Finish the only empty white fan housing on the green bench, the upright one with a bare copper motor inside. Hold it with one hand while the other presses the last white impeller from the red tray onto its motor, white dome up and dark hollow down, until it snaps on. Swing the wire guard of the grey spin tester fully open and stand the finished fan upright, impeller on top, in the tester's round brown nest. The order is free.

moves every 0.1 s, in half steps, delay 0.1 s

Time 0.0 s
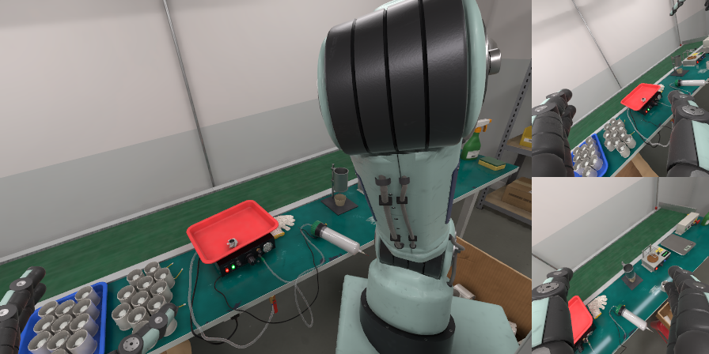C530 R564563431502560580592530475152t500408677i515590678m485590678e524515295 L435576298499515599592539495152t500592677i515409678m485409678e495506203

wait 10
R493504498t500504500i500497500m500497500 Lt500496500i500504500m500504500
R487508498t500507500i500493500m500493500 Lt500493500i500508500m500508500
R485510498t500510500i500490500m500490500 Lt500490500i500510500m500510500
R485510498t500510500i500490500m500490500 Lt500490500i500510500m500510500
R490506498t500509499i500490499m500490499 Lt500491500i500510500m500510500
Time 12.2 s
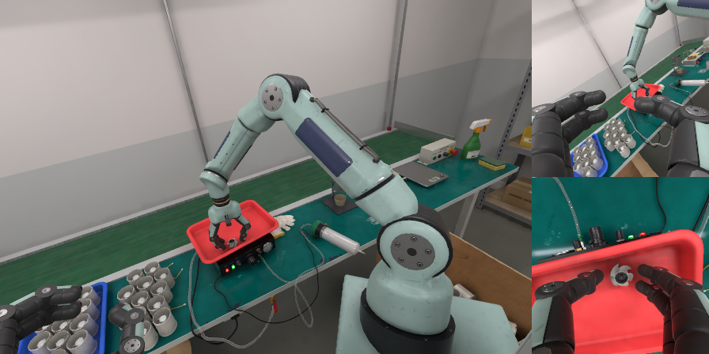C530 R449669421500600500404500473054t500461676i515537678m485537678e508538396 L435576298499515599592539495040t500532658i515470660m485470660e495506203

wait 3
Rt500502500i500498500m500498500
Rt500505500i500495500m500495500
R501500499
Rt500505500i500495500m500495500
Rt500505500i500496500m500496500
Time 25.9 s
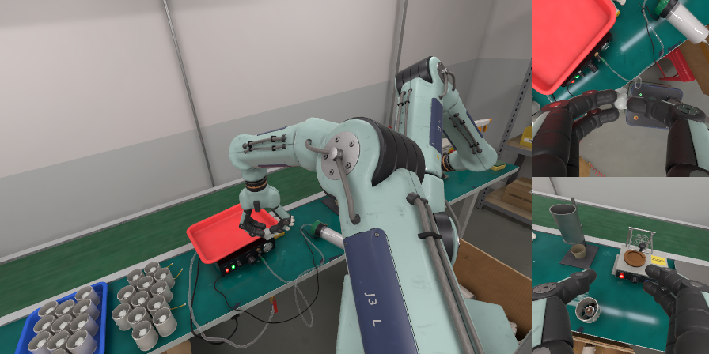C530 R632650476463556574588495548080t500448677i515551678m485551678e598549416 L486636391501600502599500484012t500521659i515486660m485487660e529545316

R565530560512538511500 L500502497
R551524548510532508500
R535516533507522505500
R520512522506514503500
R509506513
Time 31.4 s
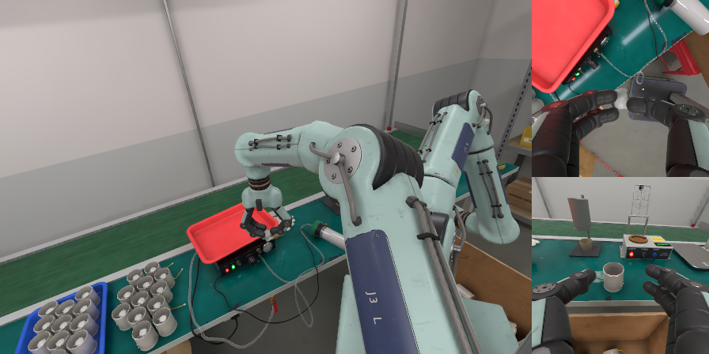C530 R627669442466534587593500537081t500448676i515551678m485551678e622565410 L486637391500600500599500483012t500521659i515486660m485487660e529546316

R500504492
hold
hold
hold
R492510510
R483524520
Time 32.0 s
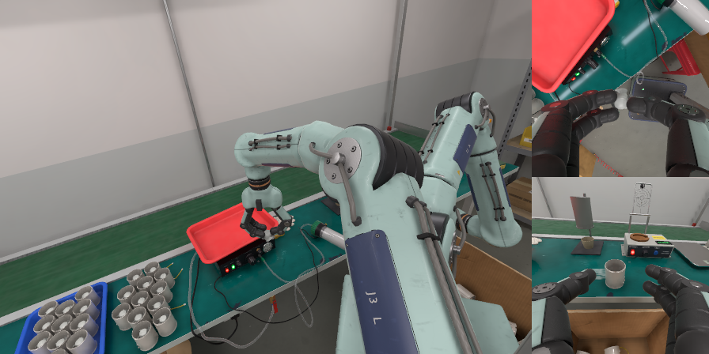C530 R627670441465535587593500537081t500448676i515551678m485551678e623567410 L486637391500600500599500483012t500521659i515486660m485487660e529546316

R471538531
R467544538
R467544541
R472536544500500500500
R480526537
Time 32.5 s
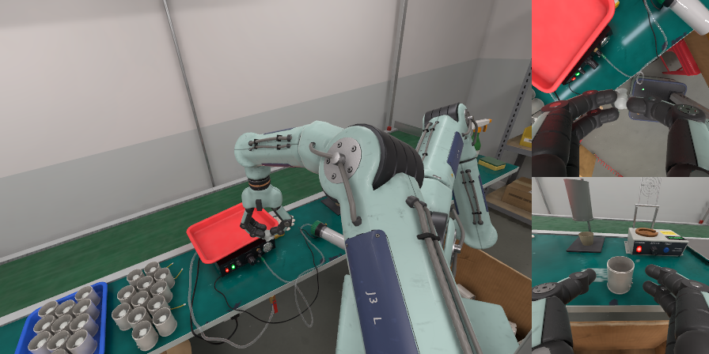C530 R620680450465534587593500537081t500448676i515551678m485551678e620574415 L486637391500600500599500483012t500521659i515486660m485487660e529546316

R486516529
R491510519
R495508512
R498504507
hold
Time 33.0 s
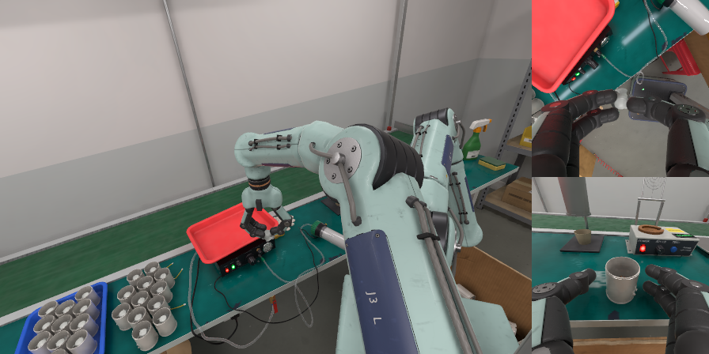C530 R617684456465534587593500537081t500448676i515551678m485551678e615579419 L486637391500600500599500483012t500521659i515486660m485487660e529546316

R500498500
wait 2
R500500500t500504500i500496500m500496500
Rt500505500i500495500m500495500
Rt500505500i500495500m500495500
Rt500505500i500495500m500495500 Li500502499
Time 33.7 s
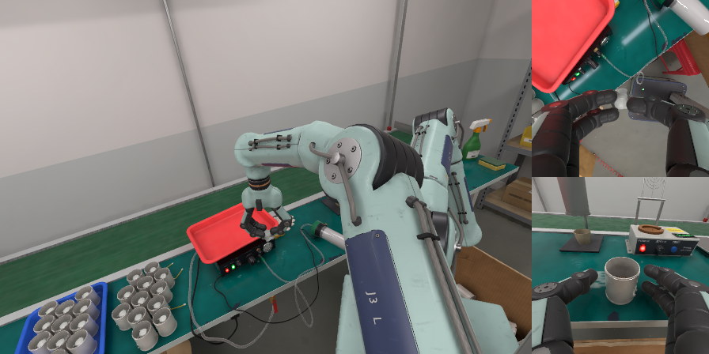C530 R617684456465534587593500537073t500451676i515547678m485547678e615578419 L486637391500600500599500483012t500521659i515486660m485487660e529546316

Rt500505500i500495500m500495500
Rt500505500i500495500m500495500
Rt500505500i500495500m500495500
Rt500505500i500495500m500495500
Rt500505500i500495500m500495500
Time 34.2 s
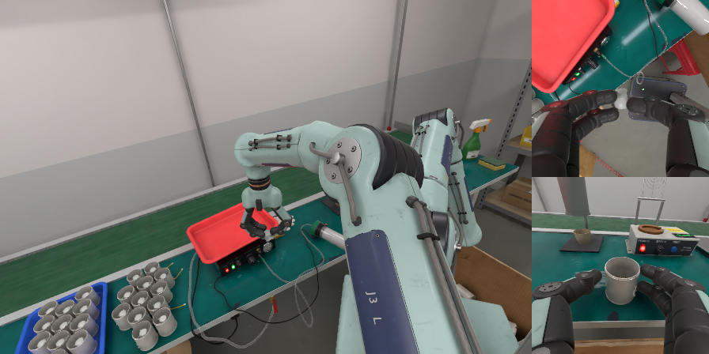C530 R617684456465534587593500537059t500459677i515540678m485540678e615578419 L486637391500600500599500483012t500521659i515486660m485487660e529546316

Rt500505500i500495500m500495500
Rt500505500i500495500m500501500
Rt500501500i500499500m500499500
Rt500508498i500494499m500493499
Rt500516495i500488497m500486497
Rt500522493i500483495m500483496
Rt500521494i500483496
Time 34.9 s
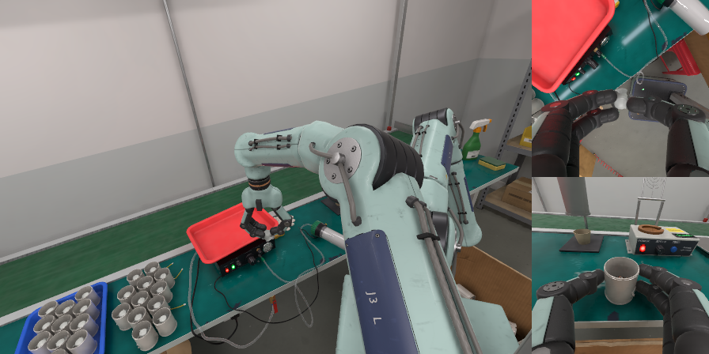C530 R617684456465534587593500537050t500464676i515536678m485536678e615578419 L486637391500600500599500483012t500521659i515486660m485487660e529546316

Rt500521494i500482496m500483496
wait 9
R500492500
R500476500
R499456499
R494440497500498500500
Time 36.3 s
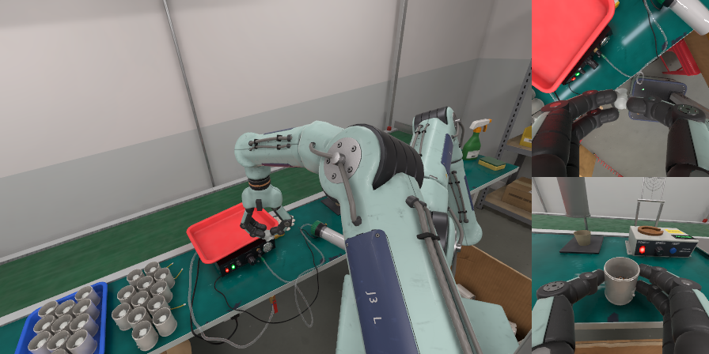C530 R617681456465535587593500537049t500465676i515535678m485536678e614574419 L486637391500600500599500483012t500521659i515486660m485487660e529546316

R478434490497490497500
R452438476493476493500
R425450462489464488500
R407464454488456484500
R399474451488452484500
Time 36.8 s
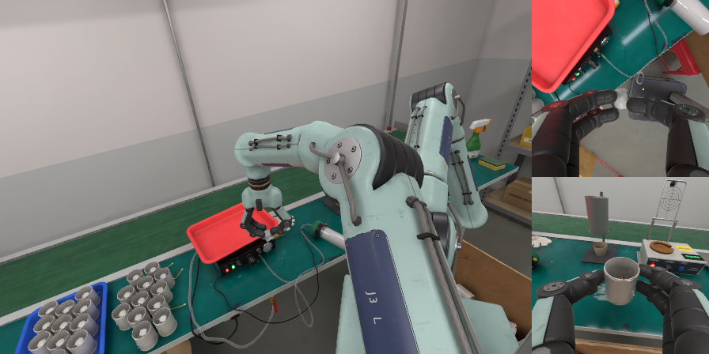C530 R605666450453542577585497553049t500465676i515535678m485536678e605554416 L486637391500600500599500483012t500521659i515486660m485487660e529546316

R396478451487450485500
R396478451486448488500
R396478451488446489500
R395482449489446491500
R395484449490446492500
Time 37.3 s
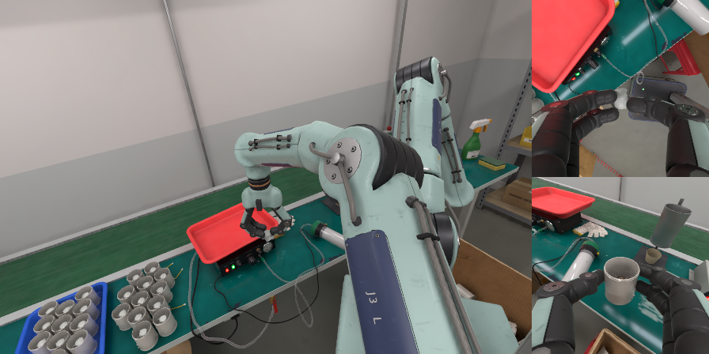C530 R578661437431556546553495585048t500465676i515535678m485536678e590539412 L486637391500600500599500483012t500521659i515486660m485487660e529546316

R394484451492444494500
R395484452492444497500
R394486451492446500500
R392488452493446501500
R392490452493446504500
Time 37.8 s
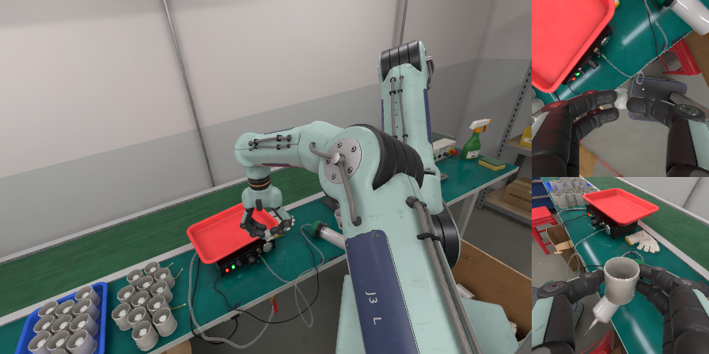C530 R550657423420560506508501600048t500465676i515535678m485536678e577531409 L486637391500600500599500483012t500521659i515486660m485487660e529546316

R392490452493446507500
R394492451492446510500
R392492452494446511500
R391494450492448512500
R391494450491450514500
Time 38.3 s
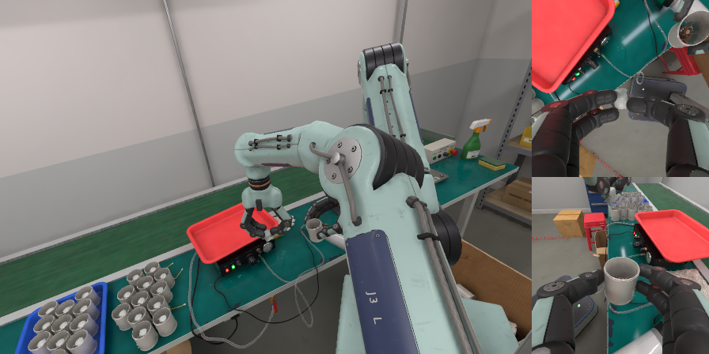C530 R522655409424554464460505591048t500465676i515535678m485536678e564533412 L486637391500600500599500483012t500521659i515486660m485487660e529546316

R391496450491450517500
R392498452491452519500e426546529
R402500454491458519500
R418500460492466515500
R439498471495474512500
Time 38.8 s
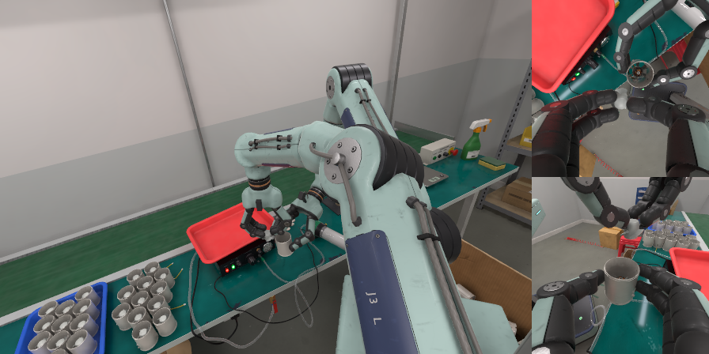C530 R497654397438540433427503568048t500465676i515535678m485536678e549541418 L486637391500600500599500483012t500521659i515486660m485487660e529546316

R461498481497484508500
R479500489497492506500
R492500497
hold
hold
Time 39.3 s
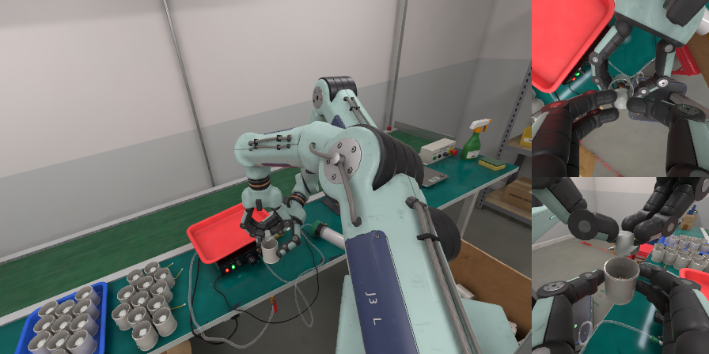C530 R487654392446534423418500557048t500465676i515535678m485536678e543547420 L486637391500600500599500483012t500521659i515486660m485487660e529546316

hold
hold
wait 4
L500506500499500499500
L501514501
L501522501497500497500
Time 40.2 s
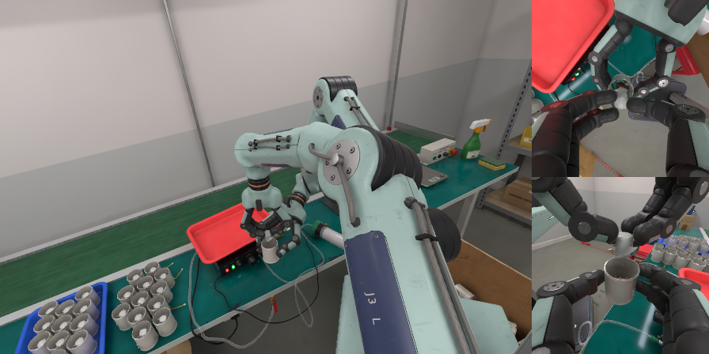C530 R488654393446534423418500558048t500465676i515535678m485536678e543547420 L486638391500600499599500483012t500521659i515486660m485487660e529546316

L503526503496500498500
L501528501
L501526501
L500522500
L500518500
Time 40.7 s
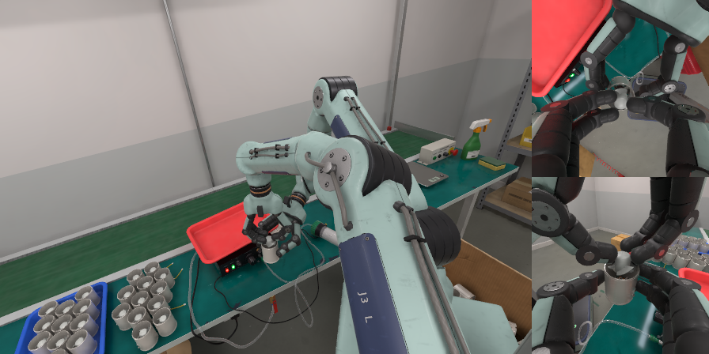C530 R488654393446534423418500558048t500465676i515535678m485536678e543547420 L487644391501600497599499483012t500521659i515486660m485487660e528550319

L499514499
L499508499
hold
L500500500
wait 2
Lt500498499i500501500m500501499
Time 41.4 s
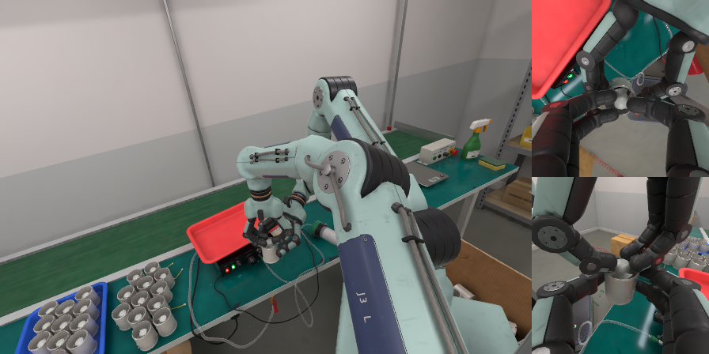C530 R488654393446534423418500558048t500465676i515535678m485536678e543547420 L486647391501600497599499483012t500521659i515486660m485487660e528552319

Lt500499500i500501500m500501500
Lt500501500i500499500m500499500
hold
Lt500502500i500498500m500498500
Lt500503500i500495500m500494500
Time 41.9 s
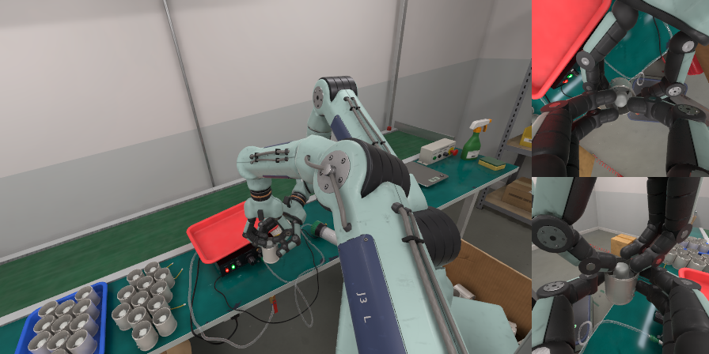C530 R488654393446534423418500558048t500465676i515535678m485536678e543547420 L486647391501600497599499483014t500522659i515485661m485486660e528551319

Lt500505500i500492500m500491500
Lt500507500i500491500m500490500
Lt500504500
Lt500501500
Lt500499499
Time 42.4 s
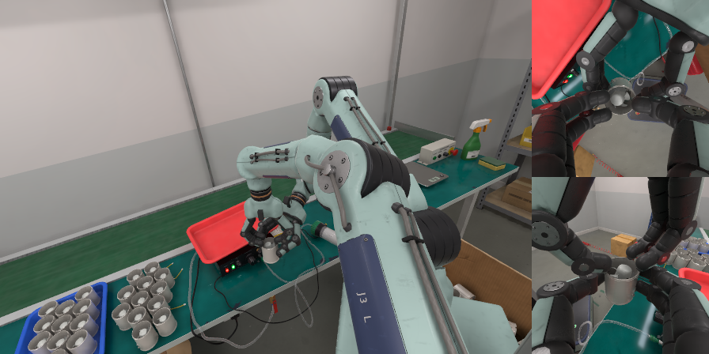C530 R488654393446534423418500558048t500465676i515535678m485536678e543547420 L486647391501600497599499483030t500528659i515475661m485475660e528551319

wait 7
L501492499
L501480499503500500500
L494466500504500502500
L482458500
L471458504501500501500
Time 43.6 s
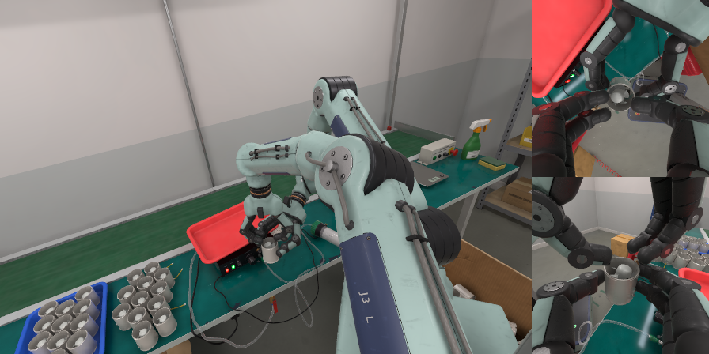C530 R488654393446534423418500558048t500465676i515535678m485536678e543547420 L486643391501600499599499483030t500527658i515475661m485475660e528549318

L464466505
L467474505e479504503
L476482503e484506503
L487490504
L493496501
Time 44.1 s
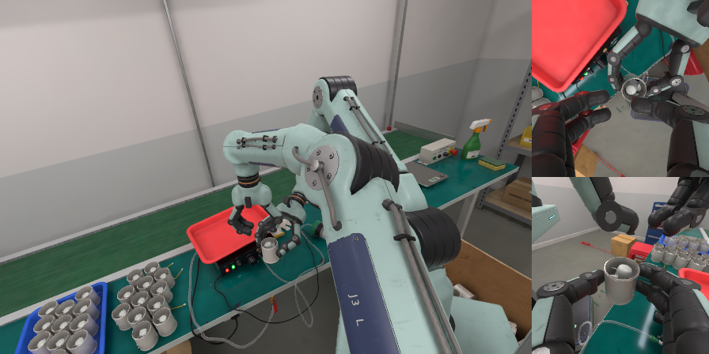C530 R488654393446534423418500558048t500465676i515535678m485536678e543547420 L478635393500600500599500483030t500527658i515475661m485475660e522548318

hold
hold
hold
Lt500502503i500497502m500497502
Lt500512511i500483512m500484512
Lt500536520i500460519m500460519
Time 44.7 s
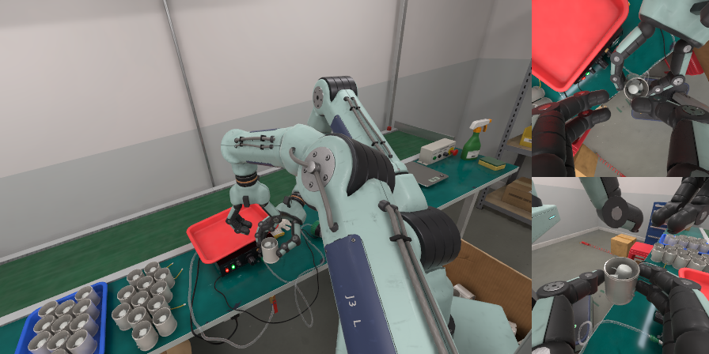C530 R488654393446534423418500558048t500465676i515535678m485536678e543547420 L478635393500600500599500483039t500531663i515470665m485470665e522549318

Lt500556515i500450515m500451515
Lt500549506i500458506m500458506
Lt500529498i500477499
Li500486498m500486498
Lt500503499i500493498
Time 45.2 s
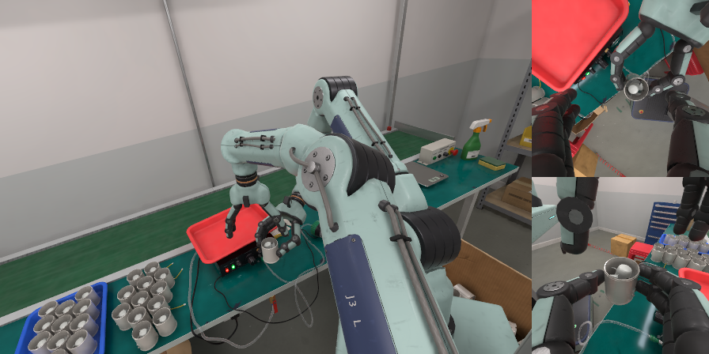C530 R488654393446534423418500558048t500465676i515535678m485536678e543547420 L478635393500600500599500483152t500590677i515416680m485415680e522549318

Lt500502499
L490502501t500501500
L471506504
Rt500520495m500482496 L450512510
L430518515
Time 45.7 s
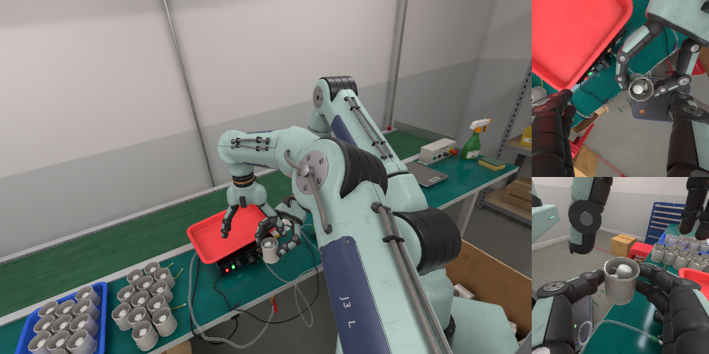C530 R488654393446534423418500558048t500465676i515535678m485535678e543547420 L472636394500600499599500483152t500592677i515410678m485410678e517551319

L433526512
L454536506
L481536503
L496528501
L501518499
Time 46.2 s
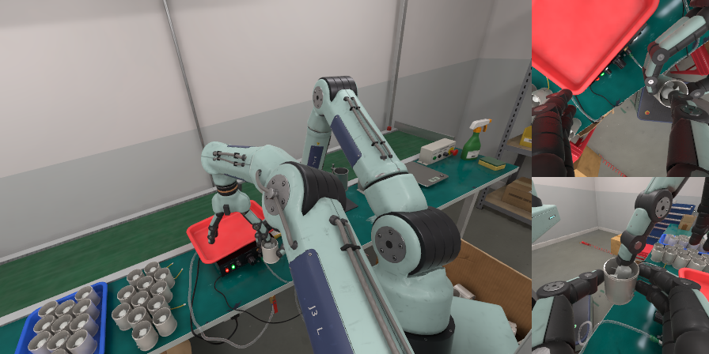C530 R488654393446534423418500558048t500464676i515535678m485535678e543547420 L462644396500600499599500483152t500592677i515410678m485410678e508559322

L504510499
L507506499
L507506499
L504506499t500499500
L504502499
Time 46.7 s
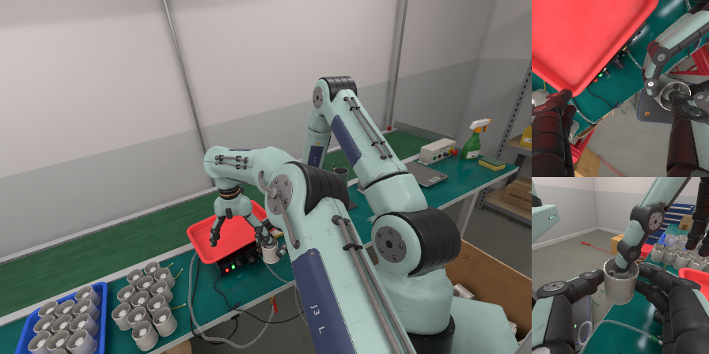C530 R487654393446534423418500558048t500464676i515535678m485535678e543547420 L464646396500600500599500483152t500593677i515410678m485410678e510559322

L503494500
L501480501
L500470500
L500466500
L500474500
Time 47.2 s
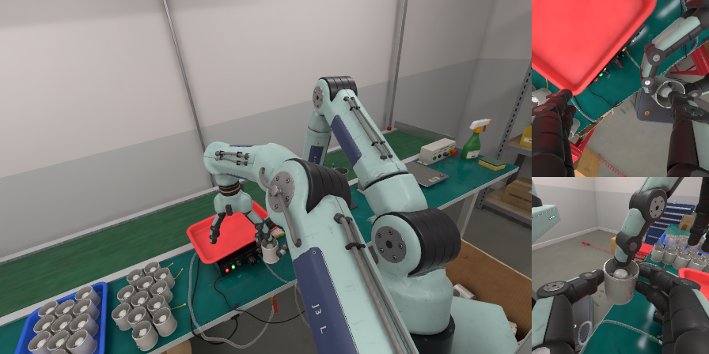C530 R488654393446534423418500558048t500464676i515535678m485535678e543547420 L464642396500600500599500483152t500592677i515410678m485410678e510557321

hold
hold
hold
L500508500
L500516497
L502526496
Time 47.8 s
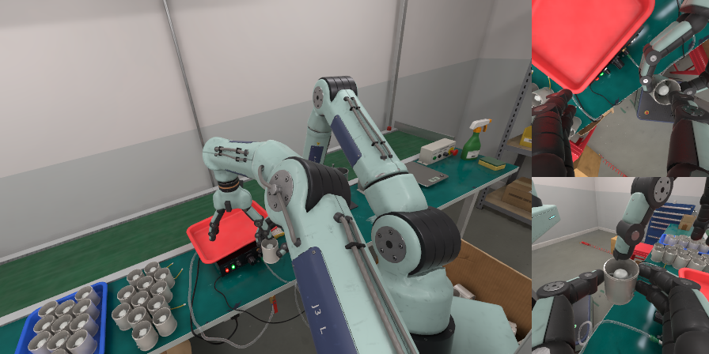C530 R488654393446534423418500558048t500464676i515535678m485535678e543547420 L464640396500600500599500483152t500592677i515410678m485410678e510557321

L502530496e510508505
L500526497e508510506
L500516500
L500510500
L499510499
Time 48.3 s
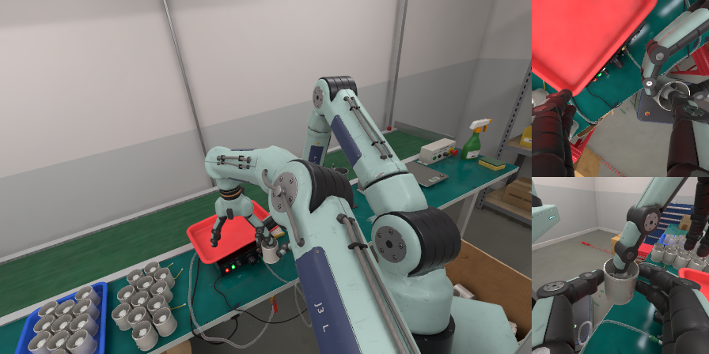C530 R488654393446534423418500558048t500464676i515535678m485535678e543547420 L464646395500600499599500483152t500592677i515410678m485410678e511559322

L499508499
L499506499
L501504499
L501500499
L500484500
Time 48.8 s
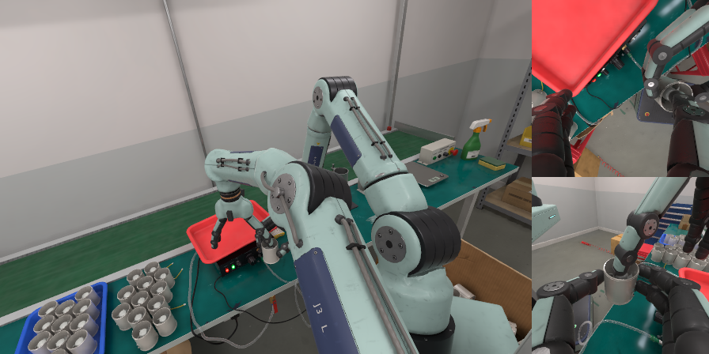C530 R488654392446534423418500558048t500464676i515534678m485535678e543547420 L464647395501600500599499483152t500593676i515410678m485410678e510559322

L501466501
L501454501
L501456501
L499472501
hold
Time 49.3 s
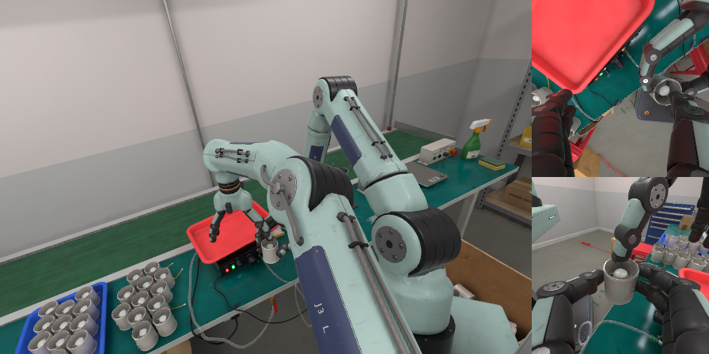C530 R488654393446534423418500558048t500464676i515534678m485535678e543547420 L465639396500600500599500483152t500592676i515410678m485410678e510556321

hold
hold
hold
L503480494
R503500500 L505460488503500500500
R519496507501506499500 L508450476507500502500
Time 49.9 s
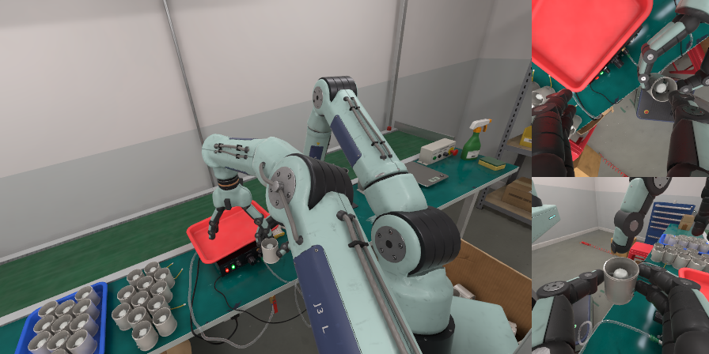C530 R487654393446534423418500558048t500464676i515534678m485535678e543547420 L465636395500600500599500483152t500592677i515410678m485410678e510555320

R536494513503512494500 L513452464511500503500
R551494518505516493500 L518456457515500505500e559418452
R560494521505518493500 L518464454518500508500
R567492526505522490500 L517472450519500509500
R571490528505524490500 L518476449521500508500
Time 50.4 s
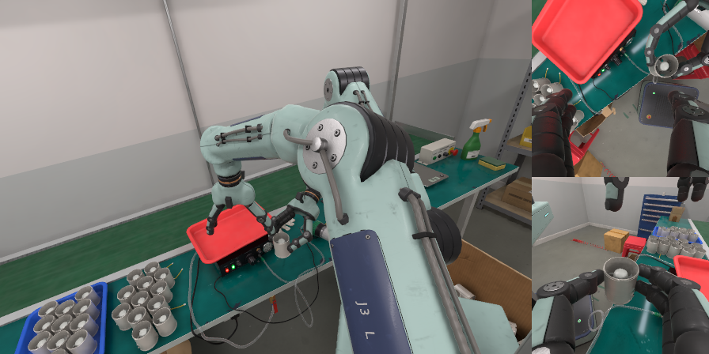C530 R501652398437540433428502569048t500464676i515534678m485535678e552540417 L468624384495599515598508483152t500592677i515410678m485410678e525532306

R576492531505524490500 L520476444524500508500
R579494534505526490500 L521476443524500508500
R584494540505530490500 L523474442525500510500
R595492549505534490500 L521476440525500510500
R603492555505538490500 L518478446522500510500
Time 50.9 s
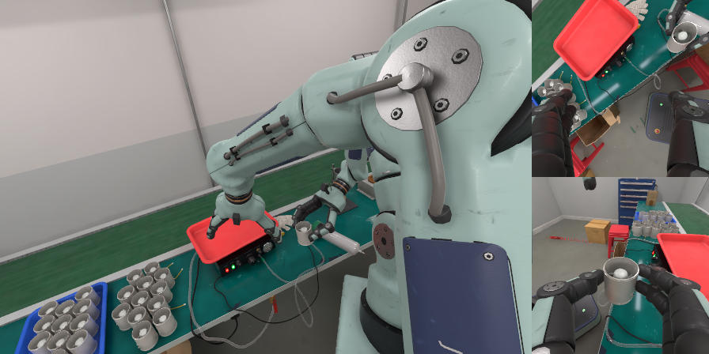C530 R520651407427548451446504584048t500464676i515534678m485535678e563534414 L473619372488593535597518486152t500592677i515410678m485410678e533517289

R605494559506538492500 L513486461515500505500
R602496562506538492500 L510492478508500503500
R597500566505540493500 L502498490
R596500567503540494500
R594500571504540496500
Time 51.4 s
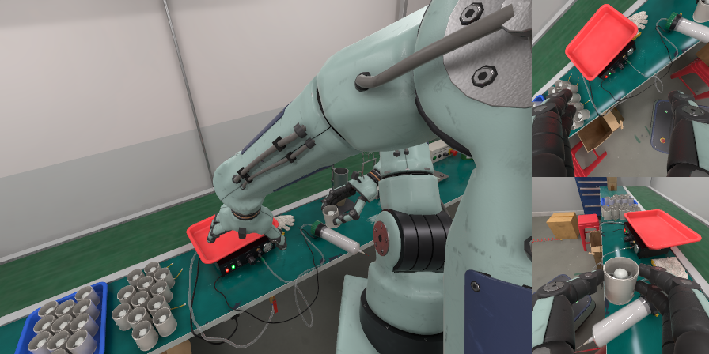C530 R546650424419555481479503598048t500464676i515534678m485535678e575531410 L476616364484588544597523488152t500592677i515410678m485410678e533508274

R593502573504540496500
R590504575506540497500
R587504578504540499500
R584504581504538502500e525530518
R581506583506538503500
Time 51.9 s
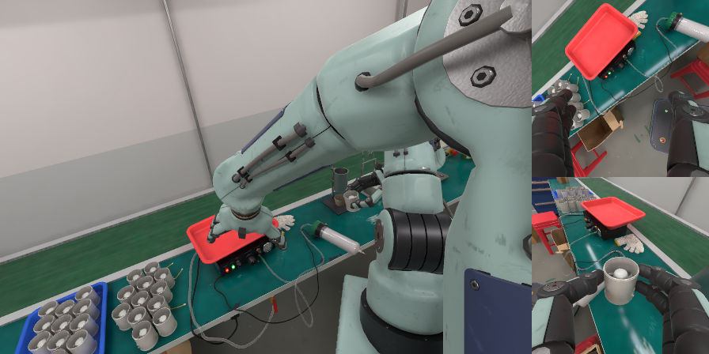C530 R570651444418557512514500599048t500464676i515534678m485535678e584536412 L476616364484588544597523488152t500592677i515410678m485410678e534508274

R578510586506540503500
R575510586506540503500
R572510589506538503500
R570510593507538505500
R569514594507538507500
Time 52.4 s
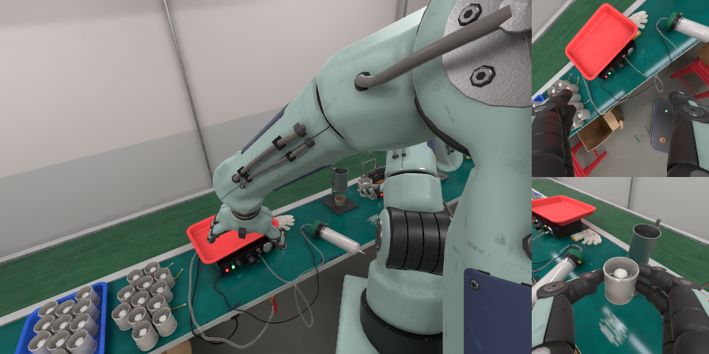C530 R593653470426552543549497587048t500464676i515534678m485535678e592548418 L475616364484588544597523488152t500592677i515410678m485410678e533508274

R566516594507538507500
R563516597507536507500
R560516599508536509500
R557520599508536509500
R553522592508532509500e500562524
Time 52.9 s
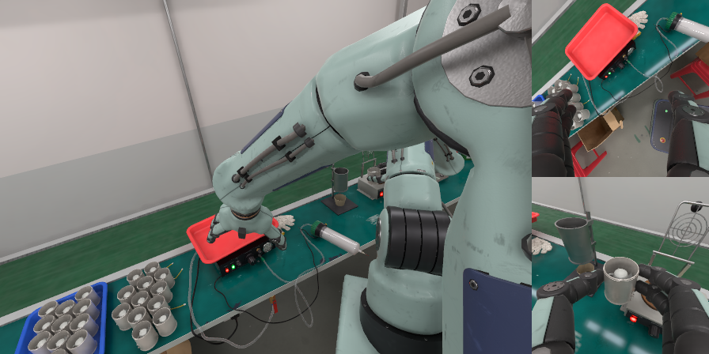C530 R608657494438545564571498570048t500464676i515534678m485535678e596559423 L475616364484588544597523488152t500592677i515410678m485410678e533508274

R544518579507528507500
R532514563507522505500
R522508545506518503500
R514506530503512503500
R507504520501508501500
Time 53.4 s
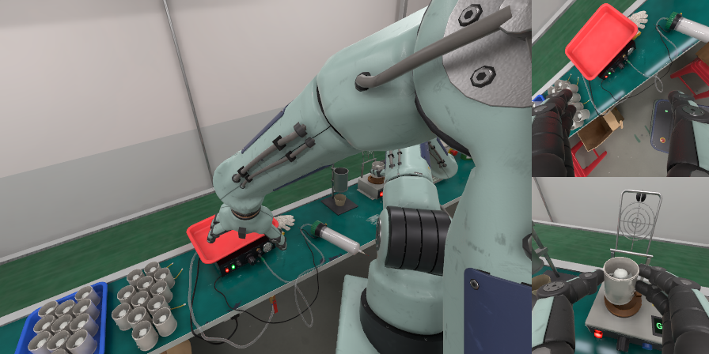C530 R619660511449538577583499555048t500464676i515534678m485535678e597573427 L476616364484588544597523488152t500592677i515410678m485410678e534508274

R502502511501506501500
R500500506
hold
R500500500
hold
hold
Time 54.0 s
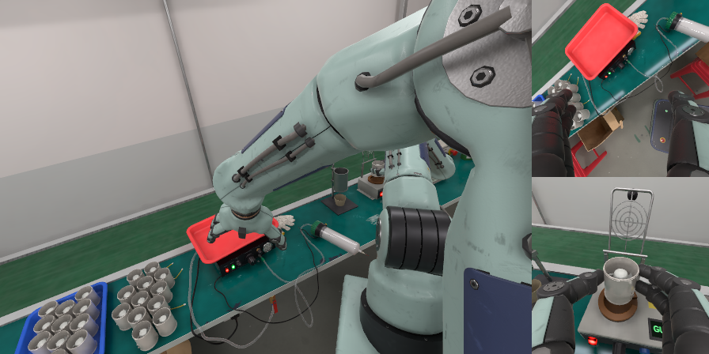C530 R620661513451537579585500553048t500464676i515534678m485535678e597574427 L476616364484588544597523488152t500592677i515410678m485410678e534508274

R500506500
R501514499
R500522497
R500524497
R500524497
R501520499
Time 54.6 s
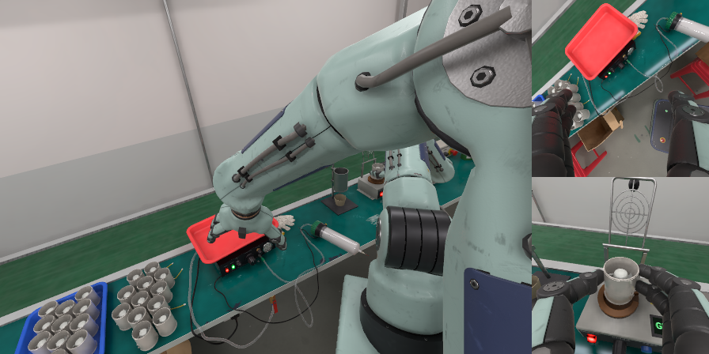C530 R620665513451537579585499553048t500464676i515534678m485535678e597577428 L476616364484588544597523488152t500592677i515410678m485410678e534508274

R500516500
R499510501
R499508499
R499506499
hold
